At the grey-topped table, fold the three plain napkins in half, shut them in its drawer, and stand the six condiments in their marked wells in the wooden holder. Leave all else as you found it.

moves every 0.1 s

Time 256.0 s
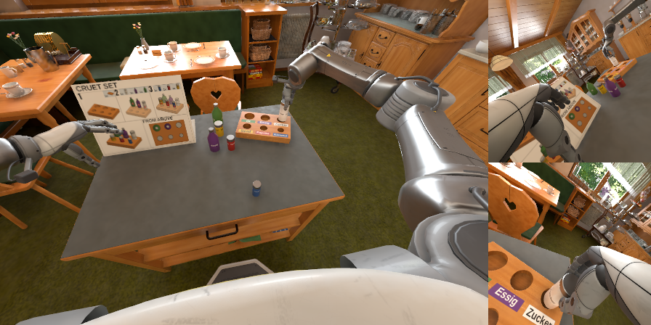C552 R548615429500600500516500599037t514523634i525577635m506577635r489571631e598558334 L389597338518591539463543418103t509510633i525387634m506387635r489387631e343552217

Rt500513498i499494499
Rt500512498
R501499499t500511498
R500499499t500510498
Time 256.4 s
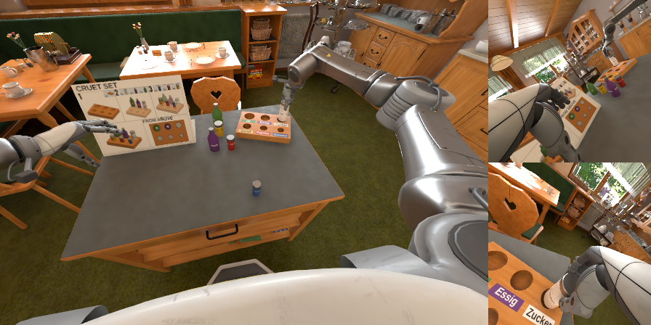C552 R548615429500600500516500599037t514524634i525577635m506577636r489571631e598558334 L389597338518591539463543418103t509510633i525387634m506387635r489387631e343552217

R498499500t500510498i500495499
R498500500t500509498
R498500500t500509499
R500500499t500509499
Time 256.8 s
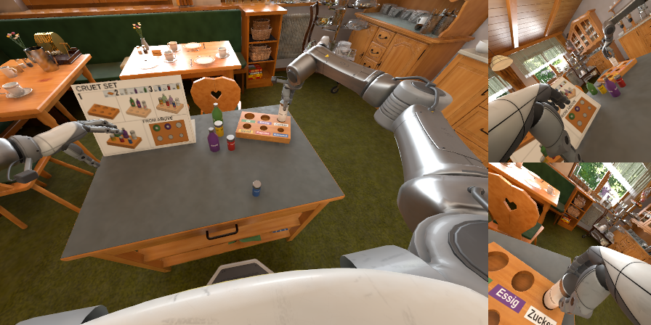C552 R547615429500600500516500599038t514523634i525577635m506577635r489571631e597558334 L389597338518591539463543418103t509510633i525387634m506387635r489387631e343552217

R500500499t500510498i499495499
R501501499t500510498
R501501499t500509498i499496499m500496499
R501501499t500508498
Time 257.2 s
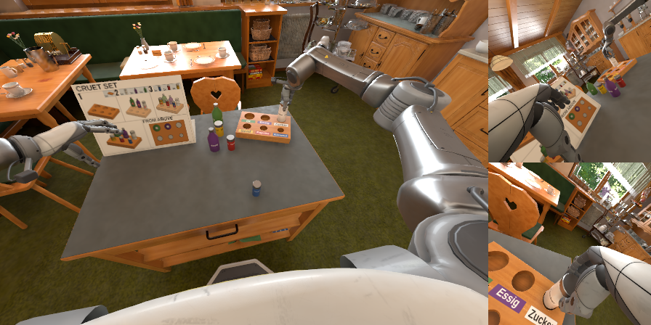C552 R547616429500600500516500599038t514523634i525577635m506577635r489571631e597558334 L389597338518591539463543418103t509510633i525387634m506387635r489387631e343552217

R501502499t500510498
Rt500511498i499494499m500495499
Rt500514498i499493499
Rt500514498
Rt500513498m500494498
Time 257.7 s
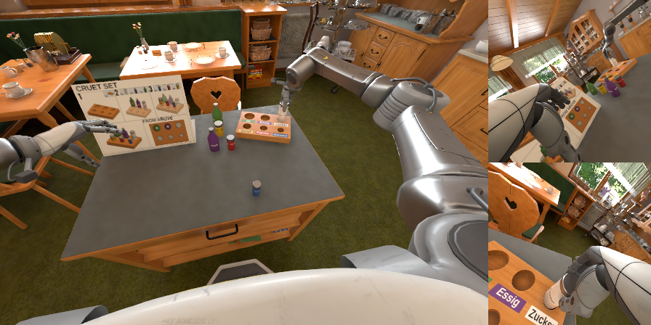C552 R547617429500600500516500599037t514524634i525578635m506577636r489571631e597559334 L389597338518590539463543418103t509510633i525387634m506387635r489387631e343552217

R501499498t500510498i500494499m500495498
R501502499t499508498i500495499
R501505499t499506499i500496500m501496499
R501506499t499506499
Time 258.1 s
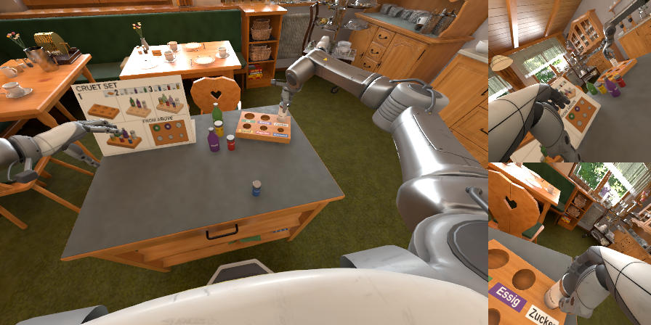C552 R547618429500600500516500599038t514523634i525577636m507577636r489571631e597559334 L389597338518591539463543418103t509510633i525387634m506387635r489387631e343552217

R501505498t499508499i499496499m500496499
R501504498t499507499i499497499
R501503499t499506499m500497499
R500503499t499506499
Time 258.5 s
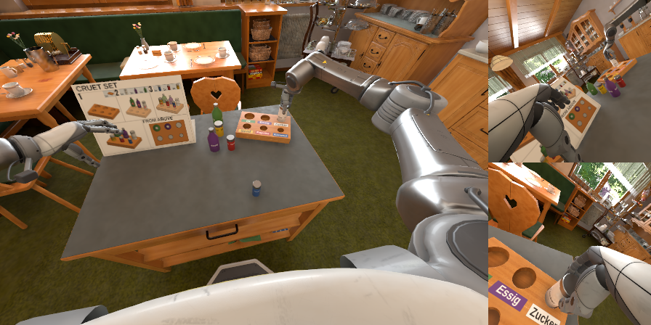C552 R548620429500600500516500599038t514523634i525577635m507577636r489571631e597560334 L389597338518590539463543418103t509510633i525387634m506387635r489387631e343552218

R500504499t500507499
Rt500509498m500496499
R501504499t500510498i500496499
Rt500510498i500495499
Rt500512498i499494499m500495499
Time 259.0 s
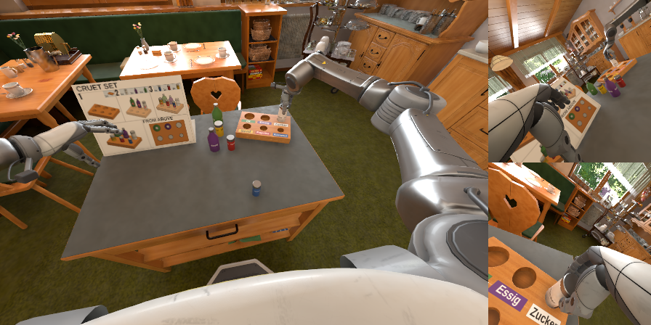C552 R548621430500600500516500599037t514523634i525577635m507577635r489571631e597561335 L389597338518590539463543418103t509510633i525387634m506387635r489387631e343552218

Rt500514498
Rt500514498i499493499
R501504498t500510498i500495499m500496499
R501503498t500503500i500498500m500499500
R501501499t500499500i500501500m500501500
Rr500501500
R500499499t500499500i500501500m500501500r500502500
Rt500499500i500501500m500501500r500502500
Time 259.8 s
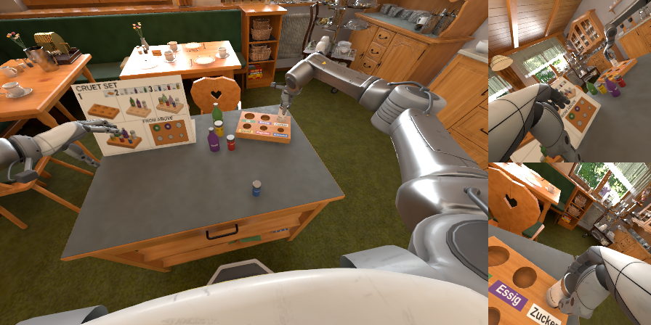C552 R547621429500600500516500599041t514521634i525578635m507579635r489572631e597561334 L389597338518591539463543418103t509510633i525387634m506387635r489387631e343552217

Rt500497500i500503500m500503500r500504500
Rt499494500i500506500m500507500r500508500
Rt499495500r500511500
Ri500504500r500509500
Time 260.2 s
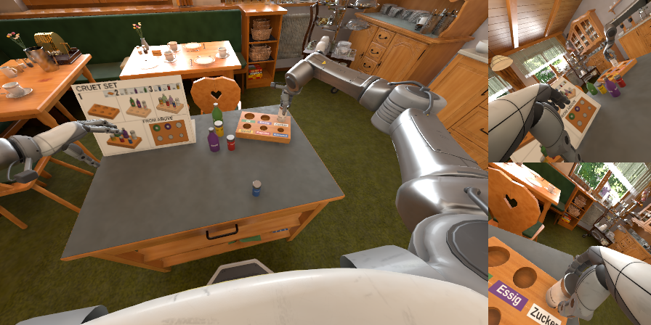C552 R547621429500600500516500599052t513516634i525584635m507585636r489581631e597561334 L389597338518590539463543418103t509510633i525387634m506387635r489387631e343552217

hold
R501498499r500502500
R501491498
R501484498
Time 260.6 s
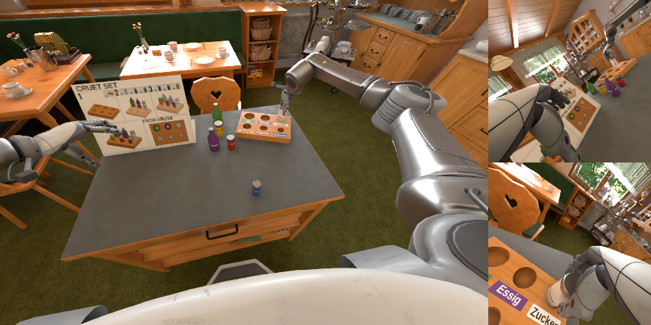C552 R547620429500600500516500599054t513515634i525585635m507586636r489586631e597560334 L389597338518591539463543418103t509510633i525387634m506387635r489387631e343552217

R501480499t500501500
R500481499
R500482498
R499482498
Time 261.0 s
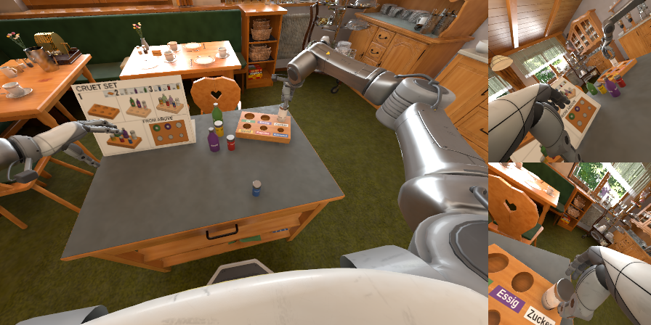C552 R547612429500600500516500599053t513516634i525585635m507586636r489586631e598556334 L389597338518590539463543418103t509510633i525387634m506387635r489387631e343552217

R495483496
R490484493500499500500e496498502
R482484488500498500500
R476484485500497500500
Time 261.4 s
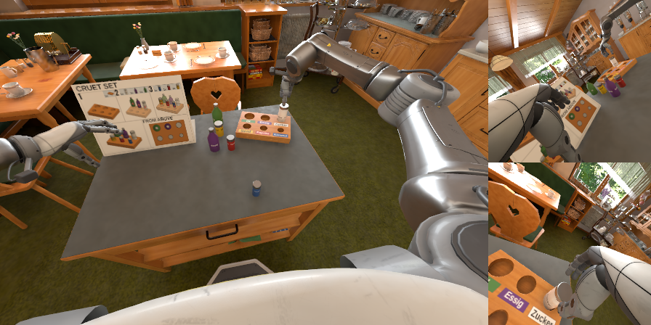C552 R543606426500600500515500599053t513516634i525585635m507586636r489586631e597554335 L389597338518591539463543418103t509510633i525387634m506387635r489387631e343552217

R469484482500496500500
R466486479500495500500
R464490478500495500500
R464493479500495500500
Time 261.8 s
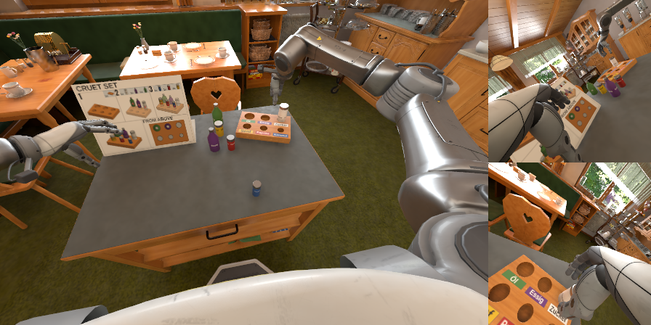C552 R529600419500600501509499600053t513516634i525585635m507586636r489586631e595552336 L389597338518591539463543418103t509510633i525387634m506387635r489387631e343552218

R463497478499495500500
R461499477499495500500
R457500475499495500500
R454500474500495501500
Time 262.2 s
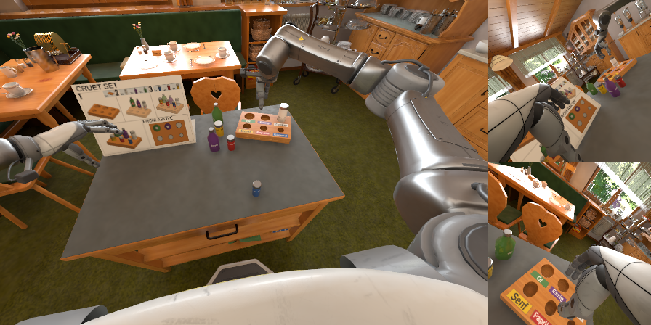C552 R513600410500600500502500600053t513516634i525585635m507586636r489586631e588551339 L389597338518591539463543418103t509510633i525387634m506387635r489387631e343552217

R451501472500494501500
R449500472500494500500e469506509
R450500472500494500500
R452502473500495500500
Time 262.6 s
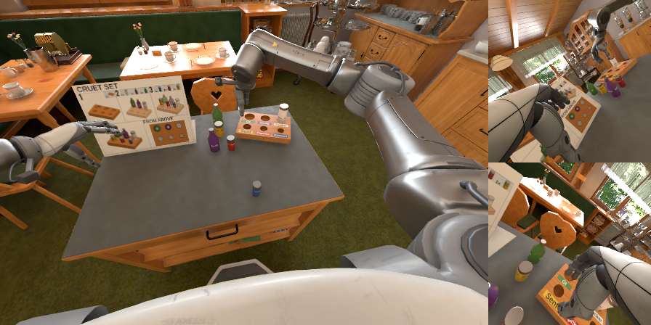C552 R492601399500600501493499600053t513516634i525585635m507586636r489586631e577553342 L389598338518590539463543418103t509510633i525387634m506387635r489387631e343552218

R456503475500495500500
R459502477499495501500
R466502481500496501500
R472503484500496500500
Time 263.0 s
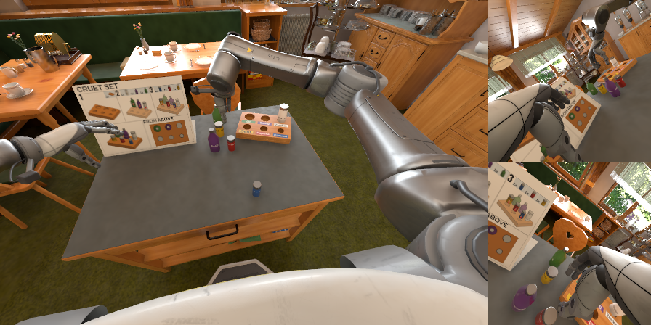C552 R475603389500600500487500599053t513516634i525585635m507586636r489586631e565553344 L389598338518590539463543418103t509510633i525387634m506387635r489387631e343552218

R478504487500497500500
R482507490500498500500
R486510492500498501500
R488513493500498501500
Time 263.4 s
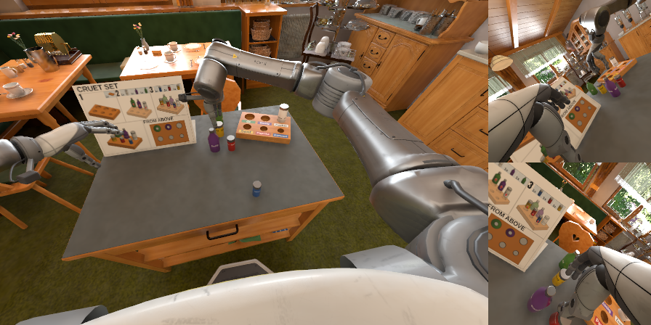C552 R466606385500600500483500599053t513516634i525585635m507586636r489586631e558555345 L389598338518590539463543418103t509510633i525387634m506387635r489387631e343552218

R492514495
R494514496500499500500e493513499
R497512497
R500511498
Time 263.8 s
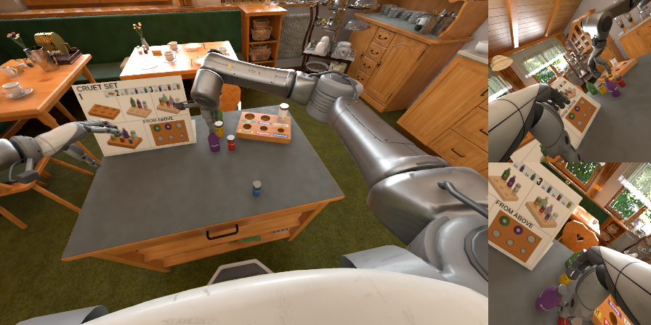C552 R463611384500600500482500598053t513516634i525585635m507586636r489586631e555559345 L389597338518591539463543418103t509510633i525387634m506387635r489387631e343552218

R501510499
R502510499
R501509499
R501509499
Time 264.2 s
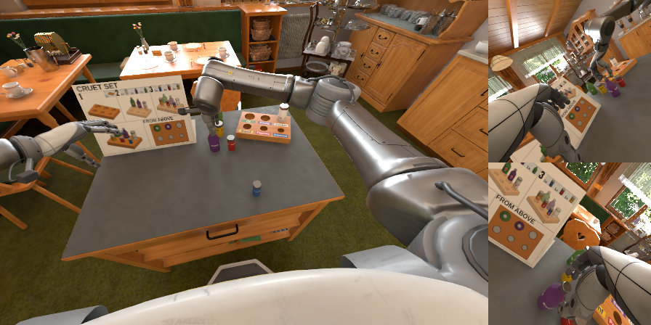C552 R463616384500600500482500598053t513516634i525585635m507586636r489586631e555561344 L389597338518590539463543418103t509510633i525387634m506387635r489387631e343552218

hold
hold
hold
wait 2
Rt501504500i500497500m500496500r500497500
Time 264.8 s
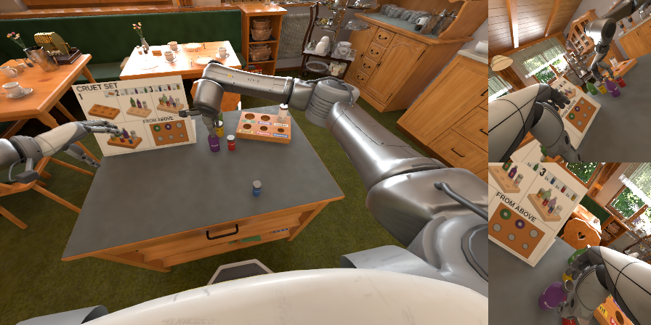C552 R463617384500600500482500598053t513516634i525585635m507586636r489586631e555562344 L389597338518590539463543418103t509510633i525387634m506387635r489387631e343552218

Rt501507500i500493500m500493500r500493500
Rt502510500i500490500m500490500r500490500
Rt502510500i500489500m500489500r500489500
Rt502511500i500489500m500489500r500489500
